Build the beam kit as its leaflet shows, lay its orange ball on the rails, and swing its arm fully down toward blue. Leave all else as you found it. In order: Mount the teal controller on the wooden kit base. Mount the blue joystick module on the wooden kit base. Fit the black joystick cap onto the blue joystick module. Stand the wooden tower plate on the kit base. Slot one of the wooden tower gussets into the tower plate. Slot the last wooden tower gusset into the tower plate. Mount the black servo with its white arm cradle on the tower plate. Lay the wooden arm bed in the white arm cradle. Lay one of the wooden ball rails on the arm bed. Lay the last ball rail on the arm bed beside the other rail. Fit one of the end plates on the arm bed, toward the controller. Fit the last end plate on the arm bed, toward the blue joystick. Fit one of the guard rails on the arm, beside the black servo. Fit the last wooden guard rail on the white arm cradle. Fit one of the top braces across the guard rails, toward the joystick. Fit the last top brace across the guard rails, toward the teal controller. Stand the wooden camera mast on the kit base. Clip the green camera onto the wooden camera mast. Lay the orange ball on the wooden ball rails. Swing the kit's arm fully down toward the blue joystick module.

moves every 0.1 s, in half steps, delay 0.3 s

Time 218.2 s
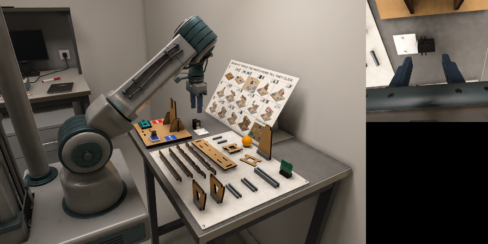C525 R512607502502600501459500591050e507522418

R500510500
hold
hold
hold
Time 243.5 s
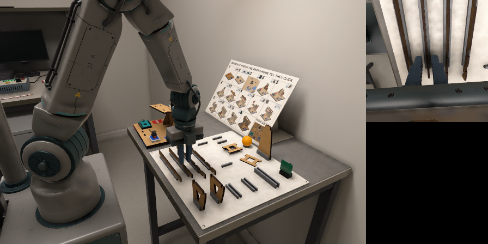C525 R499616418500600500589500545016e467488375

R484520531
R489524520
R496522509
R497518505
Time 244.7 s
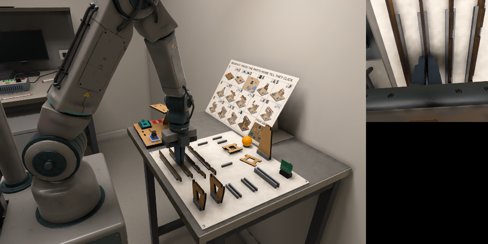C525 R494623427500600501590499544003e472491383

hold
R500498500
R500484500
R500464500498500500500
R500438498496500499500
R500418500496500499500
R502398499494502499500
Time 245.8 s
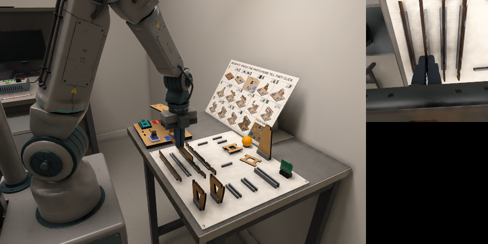C525 R494600427502600497590500544003e454483377

R481430580492502498500
R475464603492502498500
R471492612495502497500
R470512616495500497500
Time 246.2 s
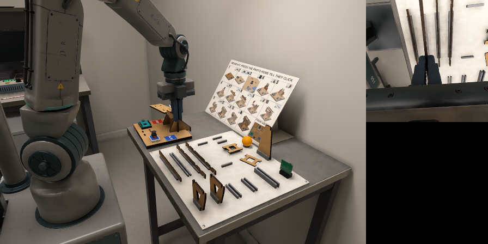C525 R492581436504600493590500543003e445480378

R470518616495500497500
R471518614495502497500
R471518612495502497500
R473518607495502497500
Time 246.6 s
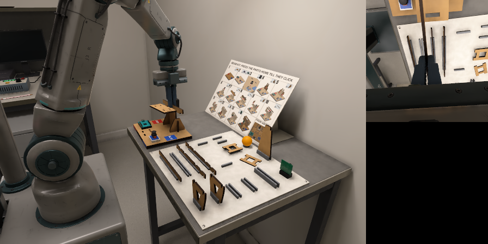C525 R486581459506599488590500543003e459486390

R474518599497500497500
R477514587497500497500e519550574
R480512573
R487518554499500498500
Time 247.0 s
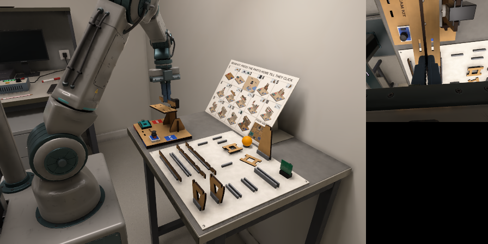C525 R480585480507598484591500541003e466496408

R491524537499500498500
R496524516
R500520502
R503512497
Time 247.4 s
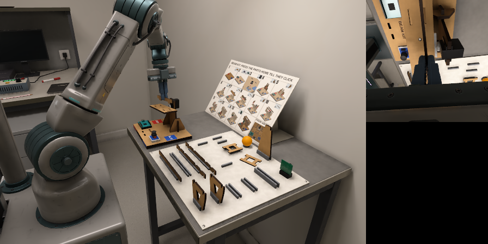C525 R477588492509598482591499541003e468504419

hold
hold
hold
hold
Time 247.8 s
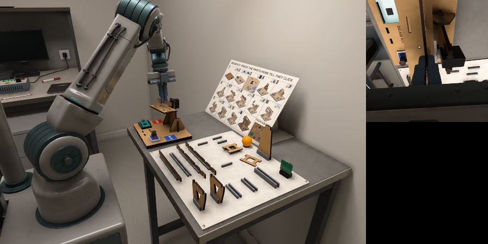C525 R477591493509598482591499541003e469505420

hold
R499502498
R499506498498502500500
R500508498
R502510499500500500500
R501510496
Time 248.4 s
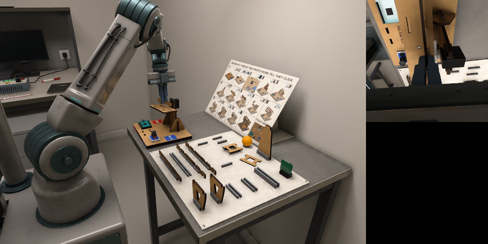C525 R477592492509598482591499541003e469505420

R501510496
R500510498
R502512499
R500512498
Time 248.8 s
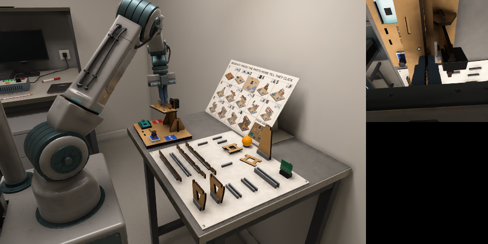C525 R477594492509598482591499541003e469506420

R501512496
R501516496
R503520497
R503522497
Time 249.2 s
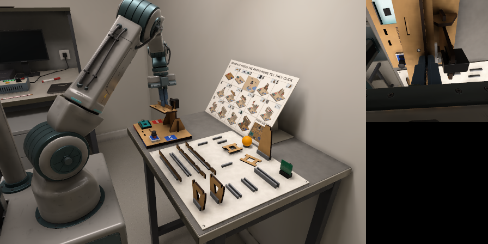C525 R478595492509598482591499541003e469506421

R503522497
R501518496
R500514498500500502500
R500510498
R500504500
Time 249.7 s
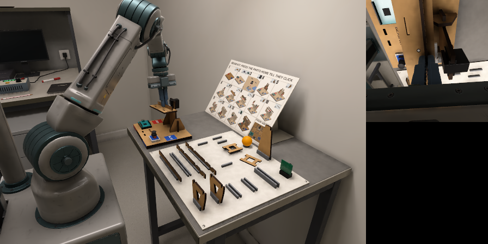C525 R478595492509598482591499541003e469506421

R500500500
hold
R500498500
hold
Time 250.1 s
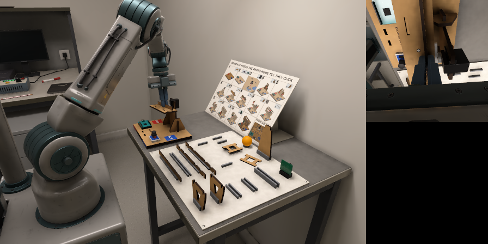C525 R478595492509598482591500541003e469506421

hold
R500498500500500500511
hold
R500500500
hold
R500494500
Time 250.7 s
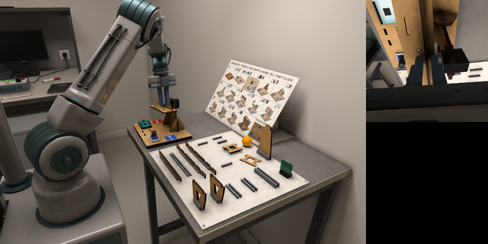C525 R478595492509598482591500541014e469506421

R499478504
R497458503502500500500
R497438497
R500436473504500501500
R507454436505498503500
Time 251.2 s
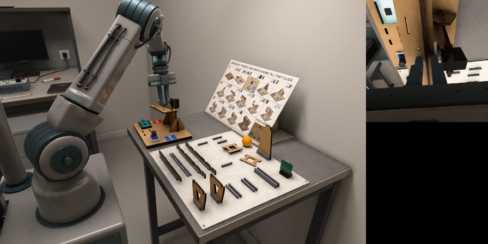C525 R477591493508598482591500541014e468505420

R513482402505498503500
R519504387505498503500
R517516387505500503500e479452407
R519522387505500503500
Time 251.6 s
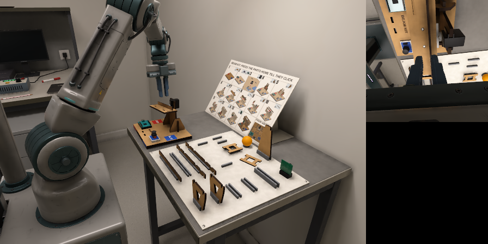C525 R479582482507599485591499542014e465496407

R519522385505498503500
R519522387505498503500
R517522387505498503500
R519522387505500505500
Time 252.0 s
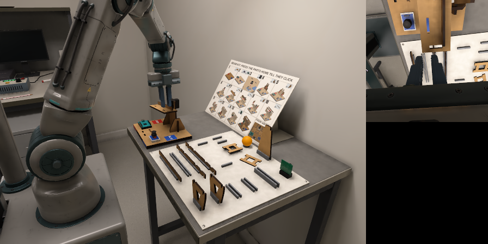C525 R482586459506599490590499543014e459486390

R519524387505500503500
R518528389505498503500
R517538395505498503500
R516552409505498503500
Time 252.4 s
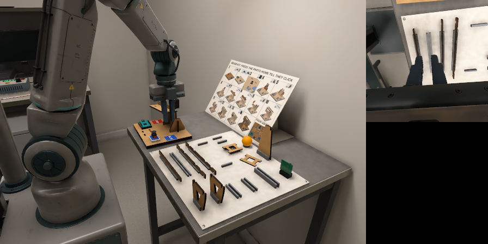C525 R486590436503600494590500543014e448481378

R511564429505500503500
R507570452
R503566470504500501500
R501560486
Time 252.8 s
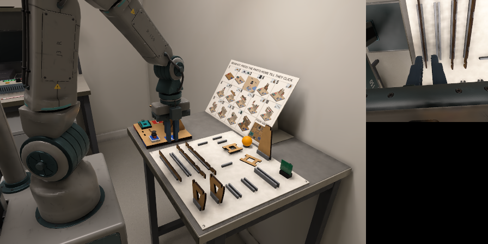C525 R489600418501600498590500544014e445480374

R501548494502498500500
R500538498
R500526498
hold
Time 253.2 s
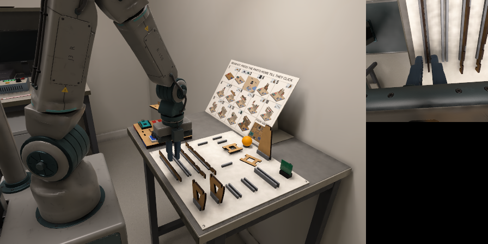C525 R490613414500600500589500545014e456483374

hold
hold
hold
hold
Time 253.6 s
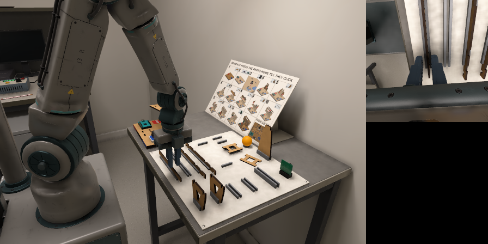C525 R490616413500600500589500545014e460484374

R502500500
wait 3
R496502509500500500503
R489506522
R483512535
R481516539
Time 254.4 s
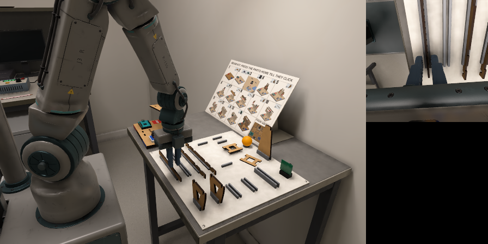C525 R490616414500600500589500545014e460484375

R484522531
R489524520
R495522511
R497516505
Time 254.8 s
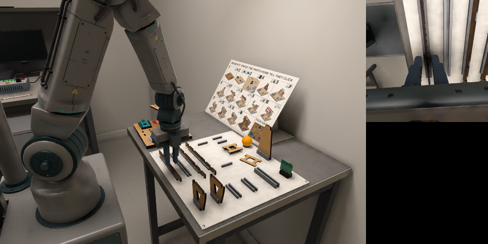C525 R487618420500600500589500545017e463486380

R500510502
hold
hold
hold
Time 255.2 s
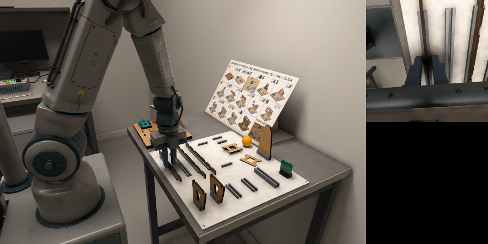C525 R485623422500600500589500545017e466488383

R500500500500500500483
hold
hold
hold
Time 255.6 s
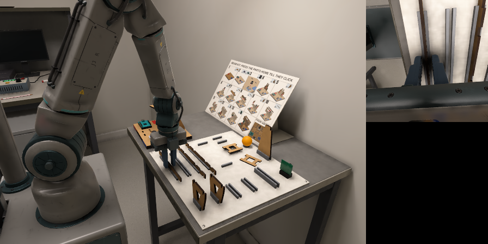C525 R485623422500600500589500545003e466488383

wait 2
R500490500
R500476500
R500454500
R500436500498500500500
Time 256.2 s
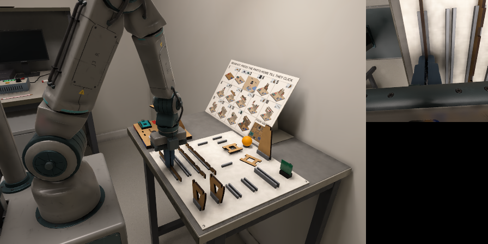C525 R485623422500600500589500545003e466488382

R498418508494502499500
R495404519494502499500
R493402539495502497500
R488410559495502497500
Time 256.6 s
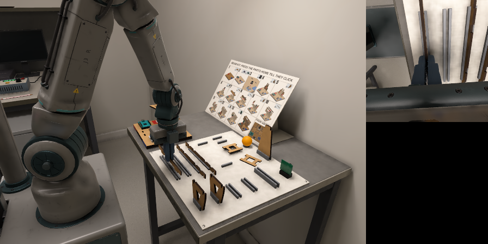C525 R485613422501600499589500545003e455483378

R485430581492502498500
R481450596492500498500
R479466604494500499500
R478476608495502497500
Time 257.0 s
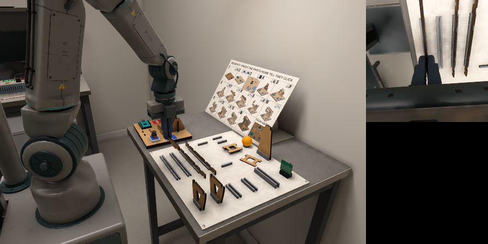C525 R483594431503600495590499543003e444480378

R478480610495502497500e565530557
R478484610495502497500
R478482608495500497500
R477482606495500497500
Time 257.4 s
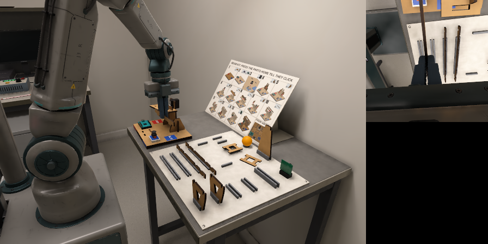C525 R479587452504599490591500542003e455484388

R478484602495502497500
R479486596495502497500
R484496583
R487514565497500497500
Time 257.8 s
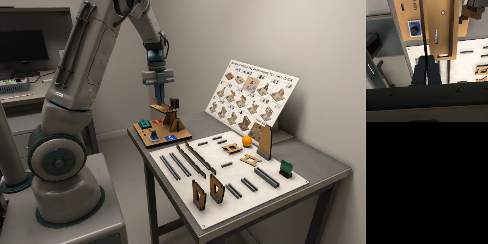C525 R475583474506599486591500542003e463492403

R494530542
R498538518499500498500
R501536502
R501530494
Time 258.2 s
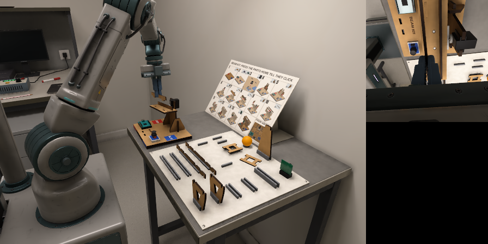C525 R471584489508598483591500541003e465501416

R503518497
R500508498
hold
hold
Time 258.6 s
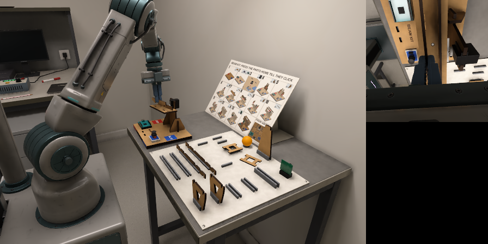C525 R472591490508598482591500541003e466502418

hold
R500502498
R500506498498502500500
R502508499
R502510499500500500500
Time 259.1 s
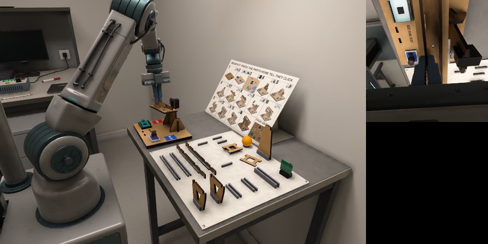C525 R472591490508598482591500541003e466502418

R500510498
R501510496
R500512498
R500512498
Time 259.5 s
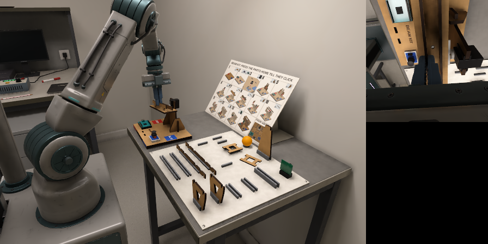C525 R472593490509598482591499541003e467503419

R500512498
R500512498
R501516496
R501520496
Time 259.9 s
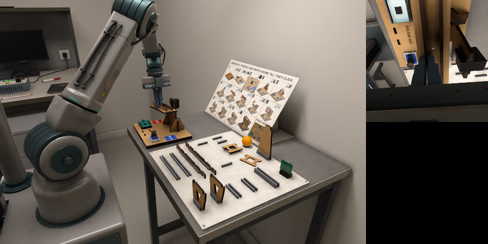C525 R472595489509598482591499541003e467503419

R501522496
hold
R503518497
R500514498
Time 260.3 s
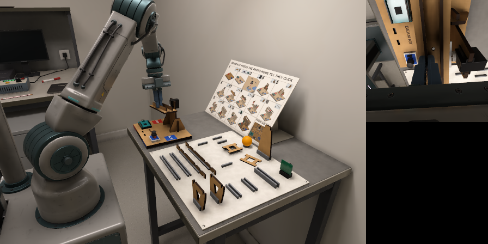C525 R472595489509598483591499541003e467503419

R500508498
R500504500
R500498500
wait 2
R500498500500500500515
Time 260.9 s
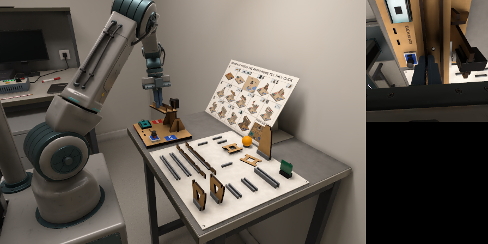C525 R472595489509598482591499541003e467503419

hold
hold
hold
R500498500
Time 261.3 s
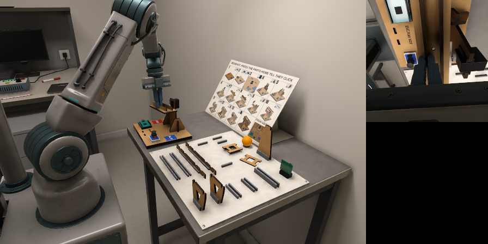C525 R472595489508598482591500541018e467503419

R500486502
R499470504
R500446502502500500500e496486483
R504432491504500501500
R520442460503500503500
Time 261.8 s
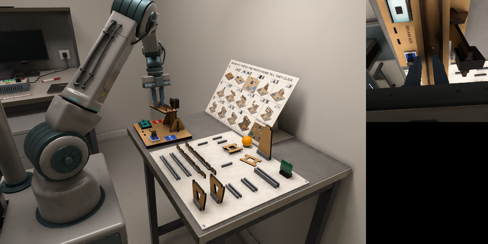C525 R472592490508598482591500541018e466503418

R535470424503498503500
R546498400503498503500
R550514393505500503500
R548522394505500503500
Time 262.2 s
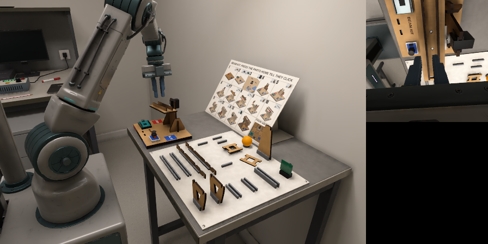C525 R475582483507599484591500541018e465496409

R547522396
R548522394504498501500
R550522395505498503500
R550524395
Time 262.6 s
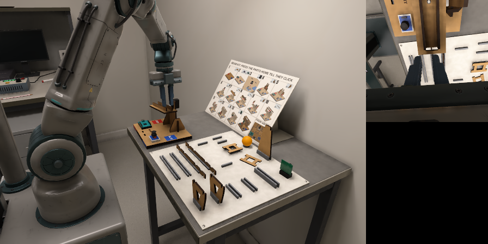C525 R485585461506599488591500542018e462488392

R550524395503500503500
R547524396504498501500
R548522394506498501500
R547522396e492494457
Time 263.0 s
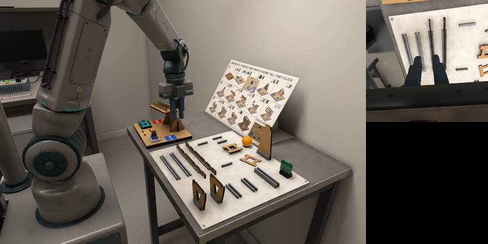C525 R495590440504600491591500543018e457484381

R549522397503500503500e500498459
R549524397505500503500e505500462
R548524394505498503500e506502465
R546522400504498501500e513504464
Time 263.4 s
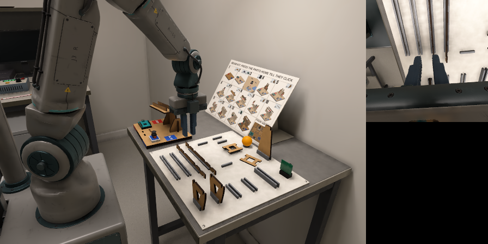C525 R505595419503600495590500543018e455483373

R543520405504498501500
R538518417
R534518426502500500500
R529516439502500500500
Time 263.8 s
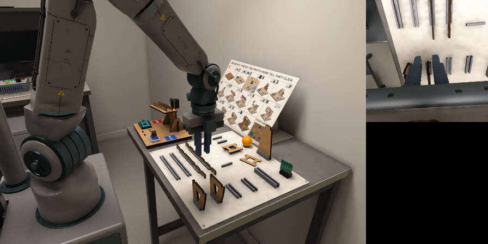C525 R514599399501600498590500544018e457483365

R522516450502500500500
R514518468
R508520485500500500500
R503516497
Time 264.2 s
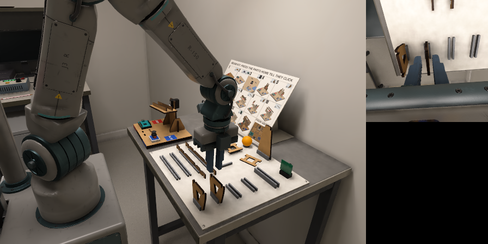C525 R520603386500600500590500545018e460485359

hold
hold
hold
R500512502
